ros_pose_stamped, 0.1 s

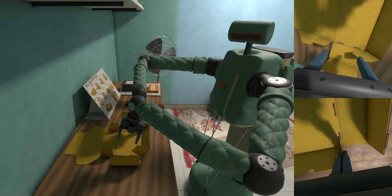R 707 -55 69, -7 -3 -100, -24 -97 4, 2. L 833 134 120, 26 -9 -96, -92 28 -27, 80. Base. Camera 939 815 689, -26 -86 -44, -96 29 0
right_pose: {position: {x: 0.7068, y: -0.0551, z: 0.0686}, orientation: {x: 0.992, y: -0.121, z: -0.033, w: 0.018}}
right_gripper: {position: 0.0021}
left_pose: {position: {x: 0.8328, y: 0.1344, z: 0.1198}, orientation: {x: -0.587, y: 0.798, z: -0.113, w: 0.078}}
left_gripper: {position: 0.0801}
base: {forward: 0.0000, left: 0.0000, turn_left: 0.000}

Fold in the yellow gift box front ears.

right_pose: {position: {x: 0.7164, y: -0.0582, z: 0.0632}, orientation: {x: 0.987, y: -0.119, z: -0.110, w: 0.001}}
right_gripper: {position: 0.0000}
left_pose: {position: {x: 0.8326, y: 0.1347, z: 0.1160}, orientation: {x: -0.588, y: 0.797, z: -0.113, w: 0.077}}
